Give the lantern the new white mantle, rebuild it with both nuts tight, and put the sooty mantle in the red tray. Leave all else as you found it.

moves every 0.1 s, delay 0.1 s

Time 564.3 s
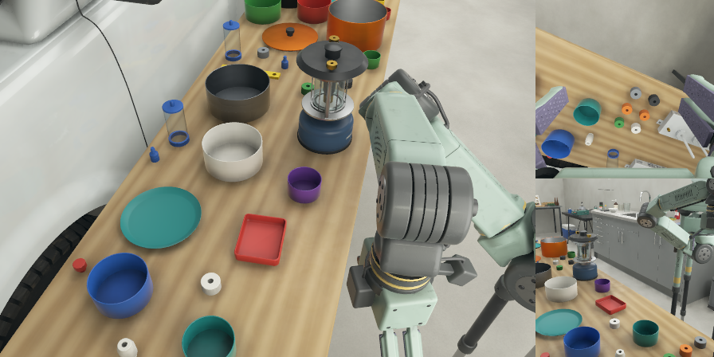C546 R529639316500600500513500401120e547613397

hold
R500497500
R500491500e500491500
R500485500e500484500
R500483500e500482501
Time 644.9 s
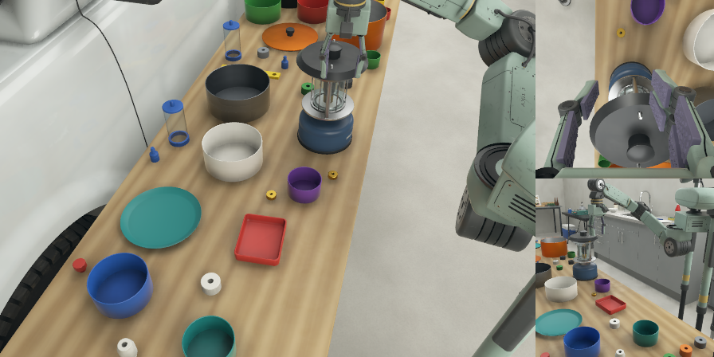C546 R536640474500600499401500515061e617619458

R498487552501481500500e480490500
R499493549501483500500e481490499
R499499541501485500500e482495501
R499502531501489500500
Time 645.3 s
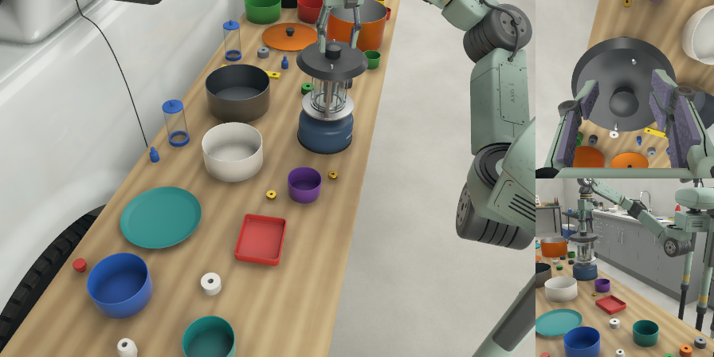C546 R536636494500600499401500489061e609616458

R499504519501493500500
R500504510502496500500
hold
hold
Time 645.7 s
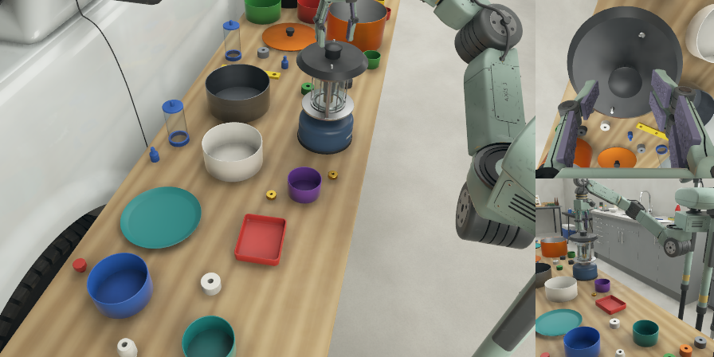C546 R535637500500600499402500480061e605616459

hold
R499511500
R499521500
R499522501
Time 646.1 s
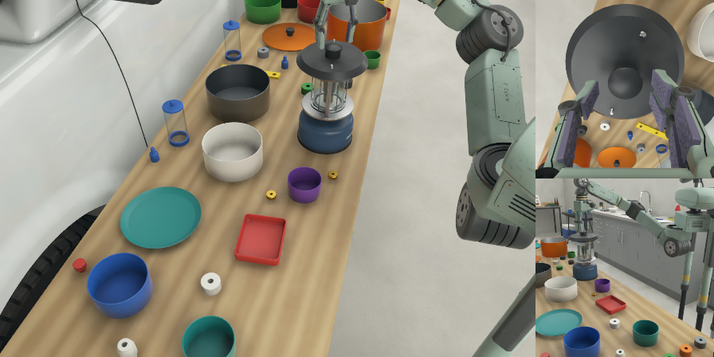C546 R535639501500600501402500480061e605617459

R500513501
R500505500
hold
hold
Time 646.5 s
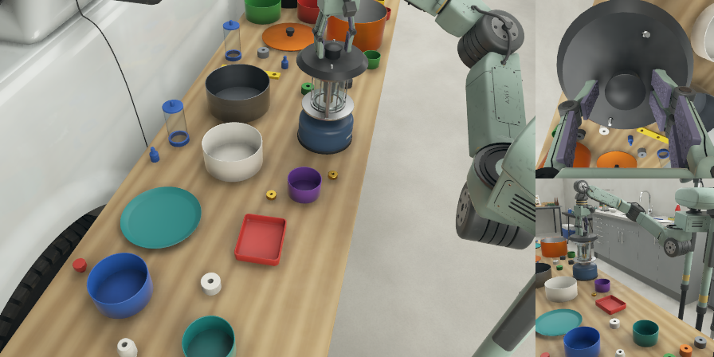C546 R535644501500600500402500480061e607620461

R500500500499500500478
hold
R500501500
hold
hold
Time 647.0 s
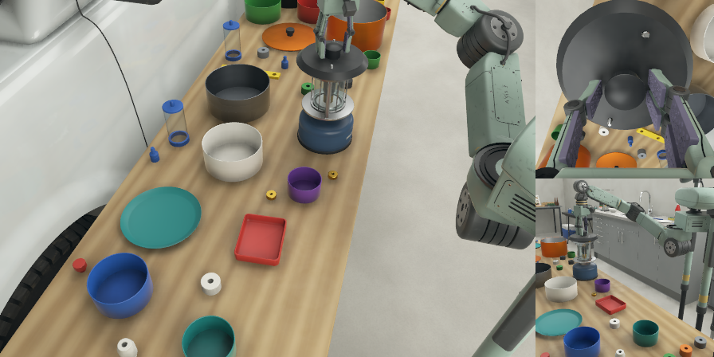C546 R535644501500600500402500480053e607620461

hold
hold
R500500500500500500494
hold
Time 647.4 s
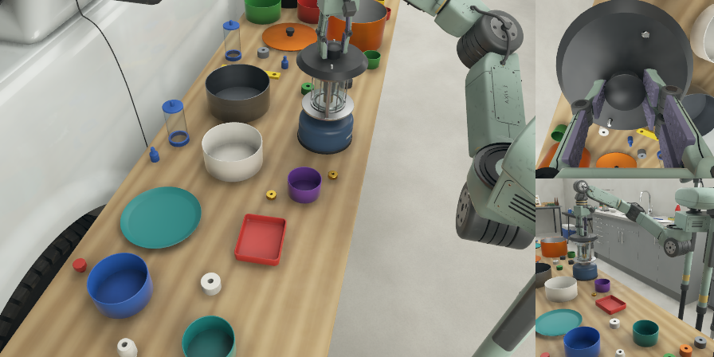C546 R535644501500600500402500480042e607620461

hold
hold
hold
R500483500
R500466499
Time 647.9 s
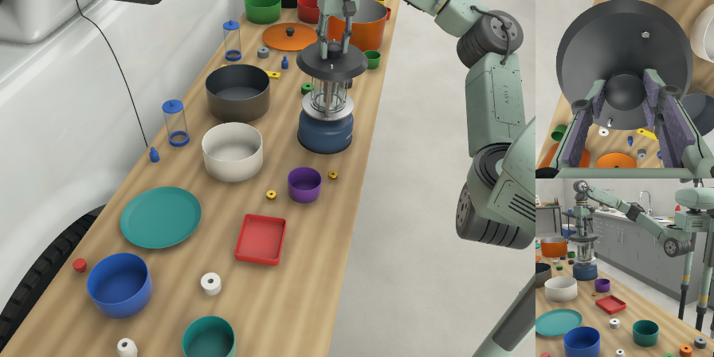C546 R535644501500600500402500480042e607620461

R500463497e488474489
R499472493e493476488
R496485481e503484490
R492495467
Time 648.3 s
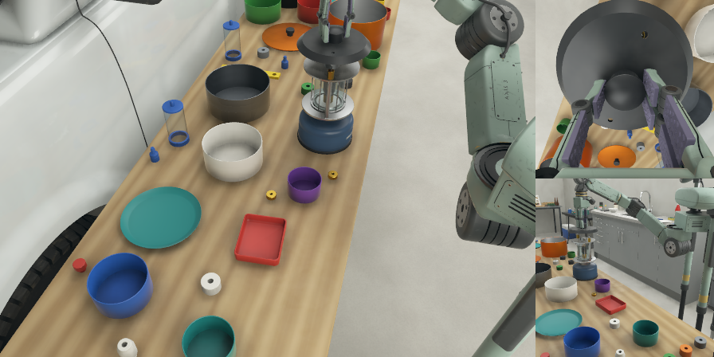C546 R535632500500600500402500480042e603612457

R490503454
R488505448
R487506444
R487507443
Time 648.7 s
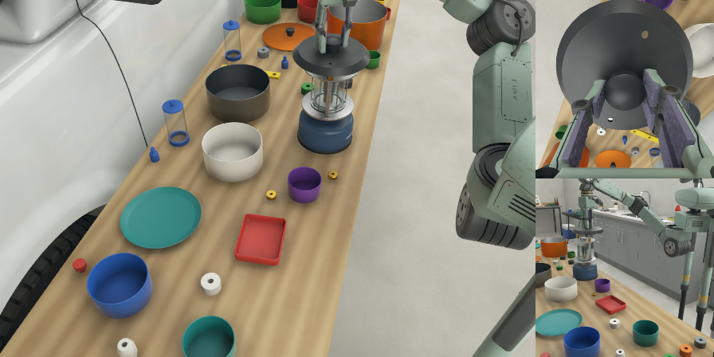C546 R531632483500600500402500480042e608610455

R487510444
R488514446e502494496
R488519447e498503503
R488524448e493512509
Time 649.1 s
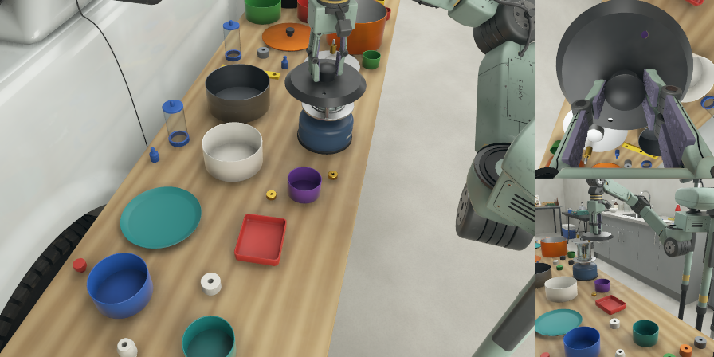C546 R526637461500600500402500480042e610608453

R488527451e490512509
R488529451e488507506
R489528451e481514511
R489528450e477514511
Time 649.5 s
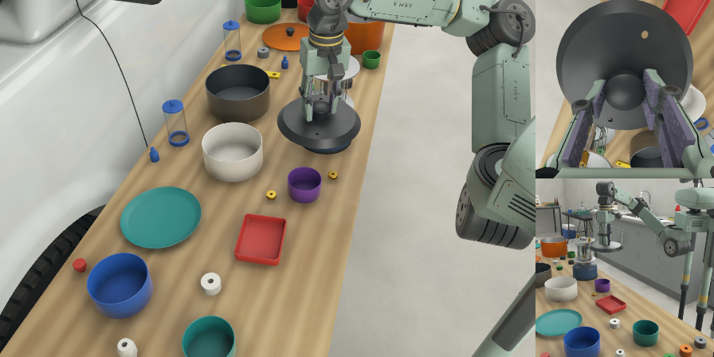C546 R522647440500600500402500480042e607611456

R489528453e475509507
R488528451e468512508
R488528451500500500500e465510506
R488529451e459513505
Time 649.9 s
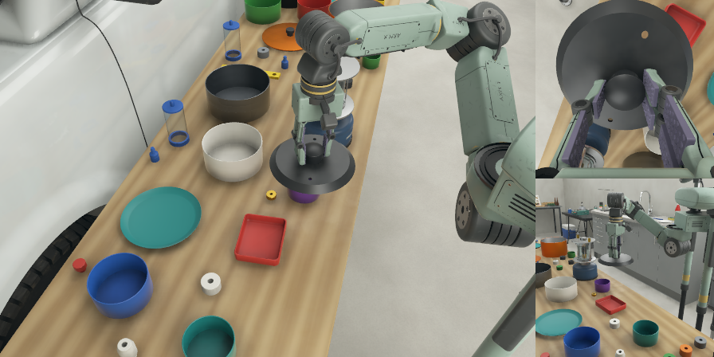C546 R518658423500600500402500480042e597616460

R489529451e456514503
R489528452e456513500
R489528451e451516497
R489528451e449514493
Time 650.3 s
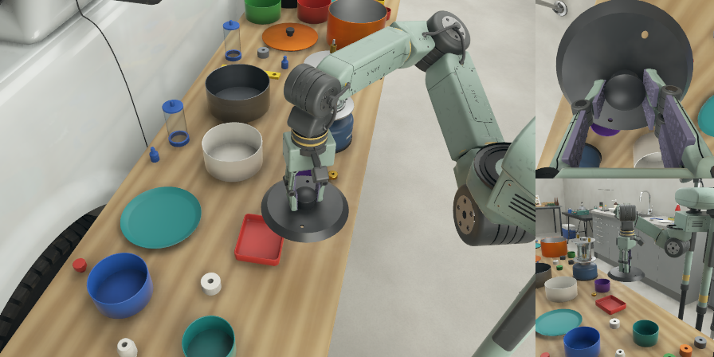C546 R513671400500600501402500480042e579621461

R488528451
R489528452
R489529453e449517482
R490530456e451523482
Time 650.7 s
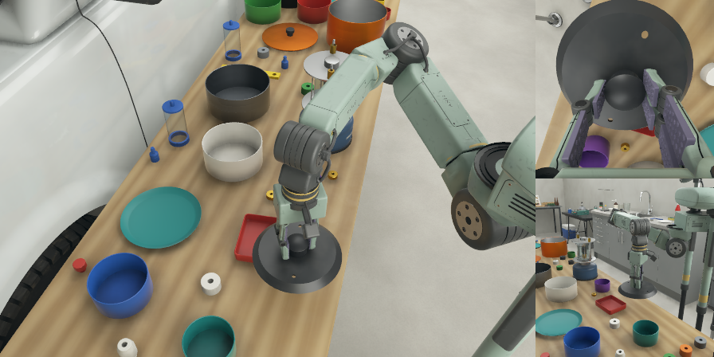C546 R509683380501600501402501480042e558624455

R492532464
R494531477
R497530488
R499528497
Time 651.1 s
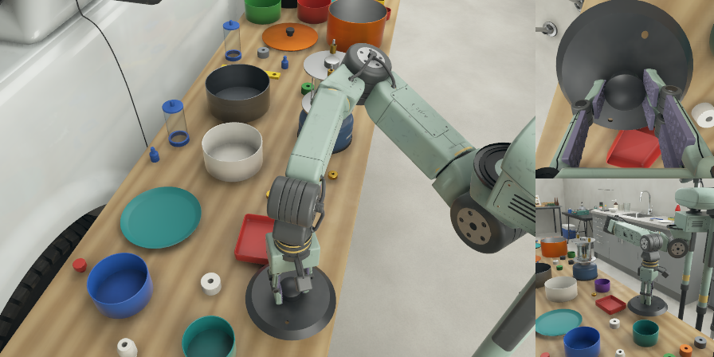C546 R505696365500600501402501480042e541631448

R500519501
R500509501500500500518
R500502500
hold
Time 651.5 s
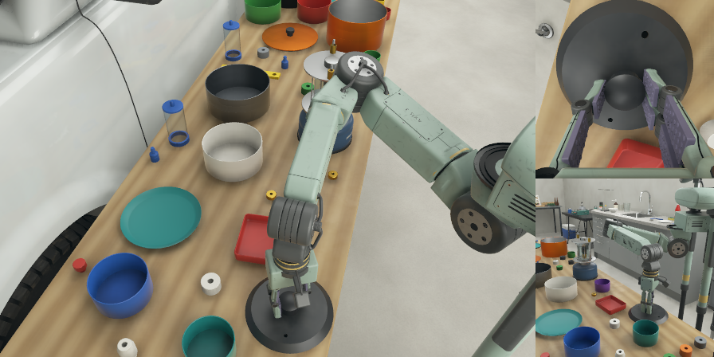C546 R505705365500600500402500480044e540635448

hold
hold
hold
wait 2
R500487500
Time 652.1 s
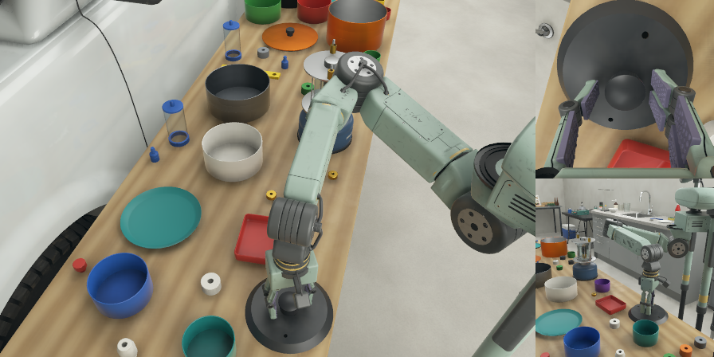C546 R505705364500600500402500480060e539635447

R500474501500500500469
R500467503
R502469508
R505473523
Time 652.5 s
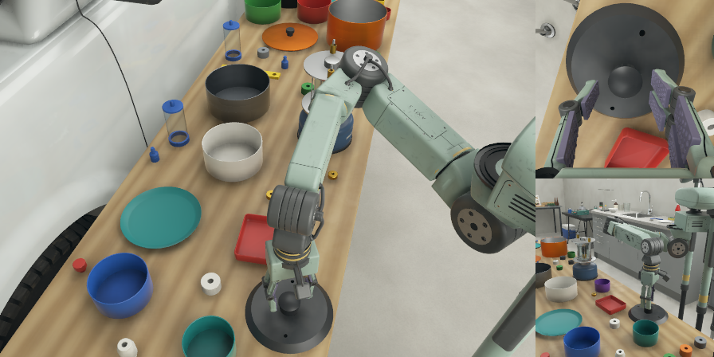C546 R505696365500600500402500480060e541631448

R509476537
R511476548
R512476552
R512477552
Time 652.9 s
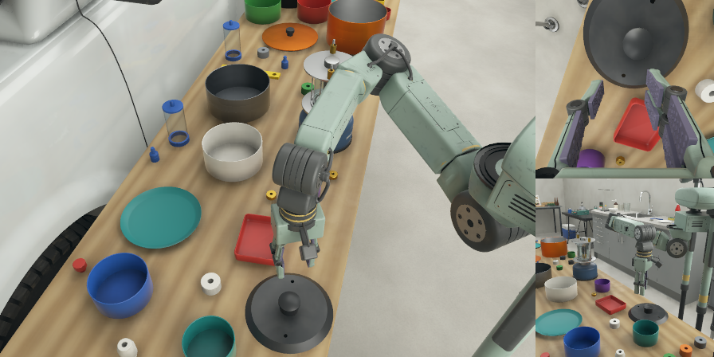C546 R508685378500600500402500480045e555629456

R513477554
R513476555
R513476554e550498510
R512477552e549490504
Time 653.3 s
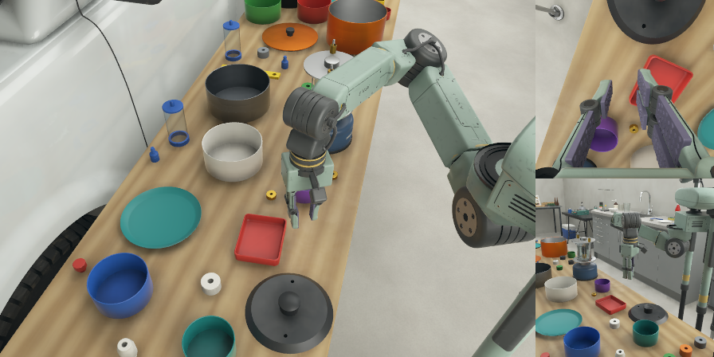C546 R513676400500600500402500480029e576631464

R512477552e545490501
R512477554e544485496
R512477553e538487495
R513477552
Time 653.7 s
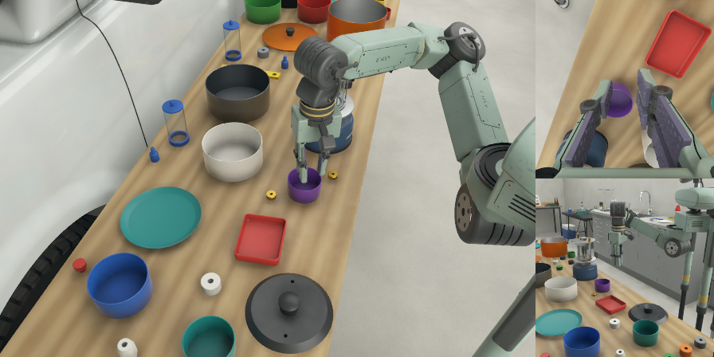C546 R518666422500600500402500480029e595627464

R513476554e528493495
R512477554e526486491
R512476553e520488492
R512476552e512496496
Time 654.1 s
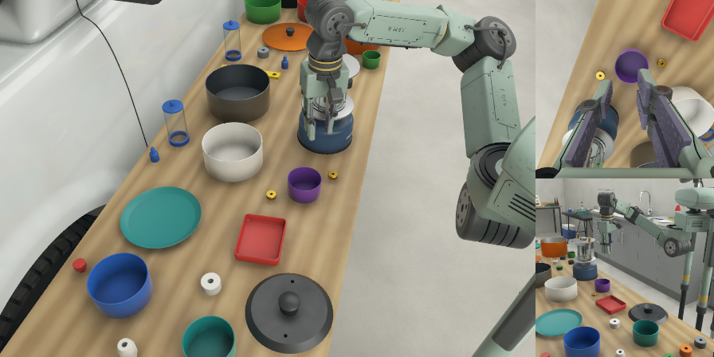C546 R523656444500600499402500480029e607623462

R512477554e508496497
R512477554e508485492
R512478552e505483491
R511482549e499490495
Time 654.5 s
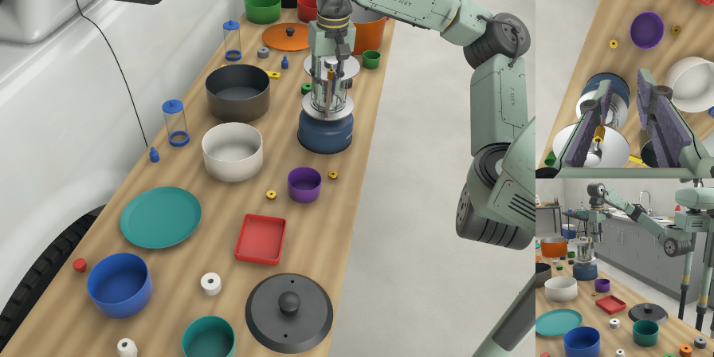C546 R528647466500600499402500480029e611620460

R510488544e496497499
R507495533
R504501521
R501503510
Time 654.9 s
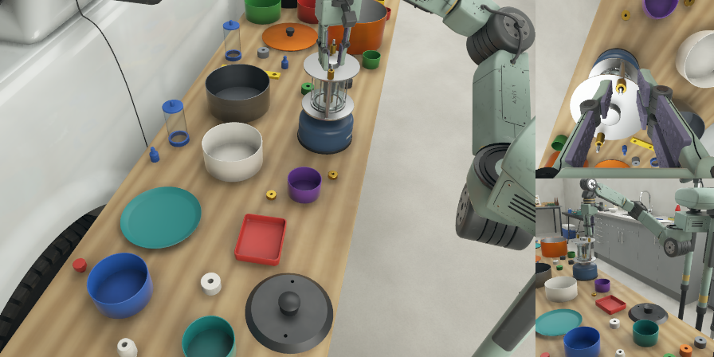C546 R533641483500600499402500480029e611618459

R500502504
hold
hold
R499515500
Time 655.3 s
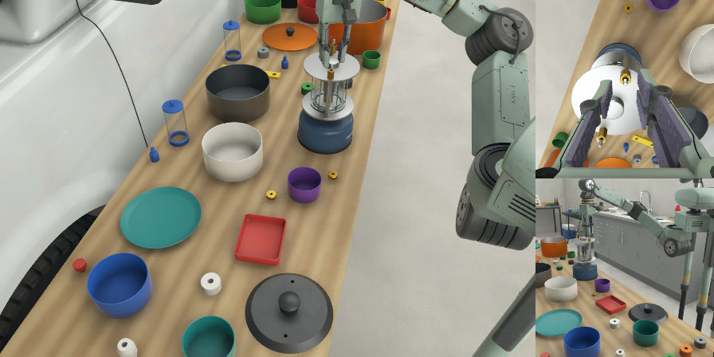C546 R533642486500600500402500480029e610618459

R499528500
R500527500
R500514499
hold
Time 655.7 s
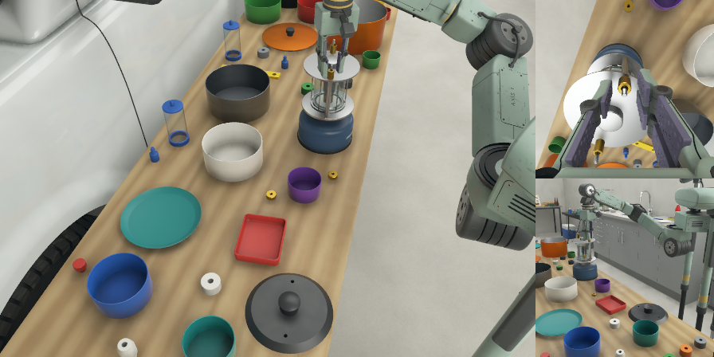C546 R533650486500600500402500480029e612622460

R500501500
hold
R500500500500500500482
R500500500
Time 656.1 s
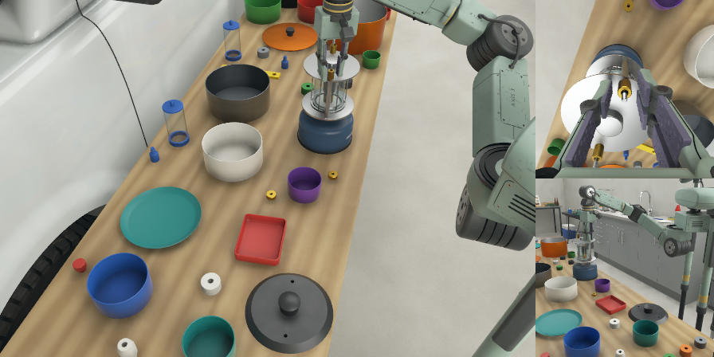C546 R533651486500600500402500480029e613623461

hold
hold
hold
hold
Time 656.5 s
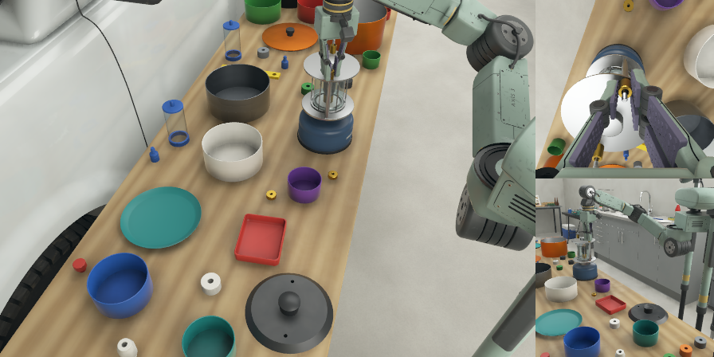C546 R533651486500600500402500480014e613623461

hold
R500500500500500500496
hold
hold
hold
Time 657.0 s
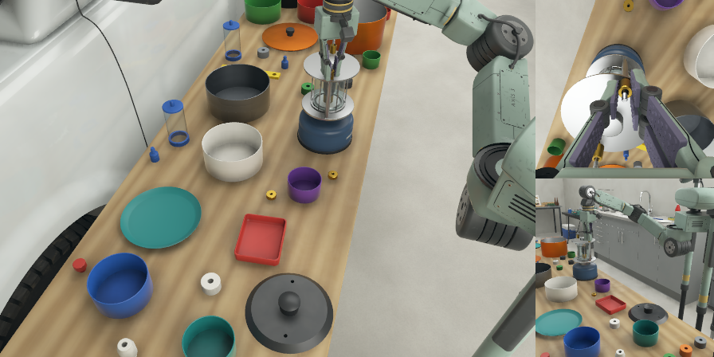C546 R533651486500600500402500480013e613623461

hold
R500490500
R500480500
R500471500
R500470499
R499472498
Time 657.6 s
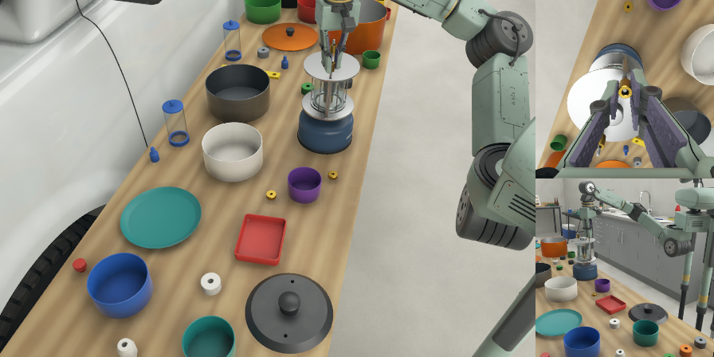C546 R533644486500600500402500480013e611620460

R499479494500500500500
R497497485
R495516475
R493531466
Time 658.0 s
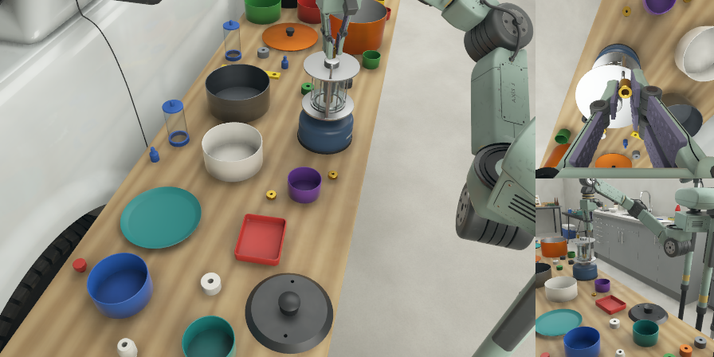C546 R532636483500600500402500480013e609616458

R492538461
R491541458
R491541457e507512504
R491540458e504510504
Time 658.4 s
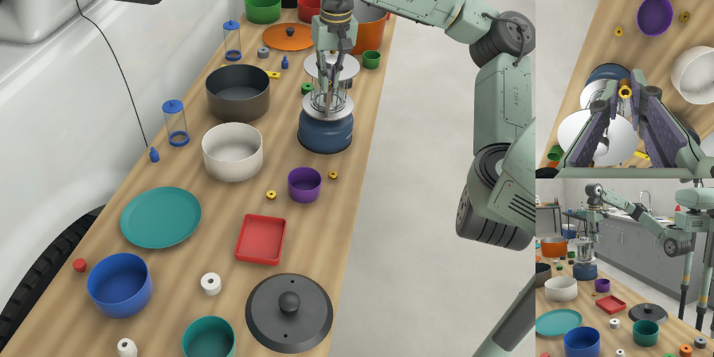C546 R529650468500600501402501480013e613621460

R491540459e500510504
R491541458
R491540458
R492540458
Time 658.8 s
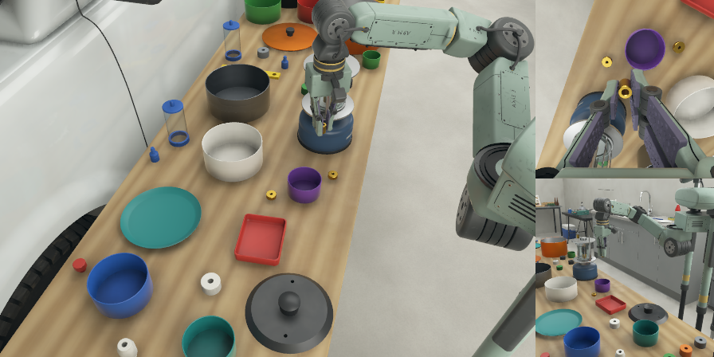C546 R526667451500600501402500480013e613625461

R492540459
R492542460
R492544463
R494546471
